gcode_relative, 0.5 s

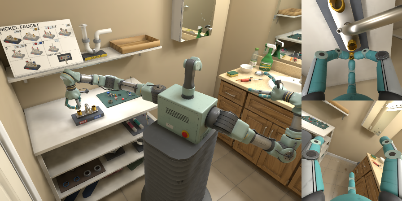R 398 -249 293, 29 95 -9, 95 -30 -4, 142, tips 0 -82 147, 71 41 147, -71 41 147. L -298 652 100, 0 0 -100, -4 -100 0, 13, tips 0 15 133, 13 -7 132, -13 -7 132. Base. Camera -793 -466 861, 63 56 -54, 66 -75 -1

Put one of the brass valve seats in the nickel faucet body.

T1 G91 G1 X0.4 Y0.1 Z-0.1
T2 G91 G1 X9.4 Y-7.7 Z-21.3 A-2.9 B0.4 C0.0 S0.0
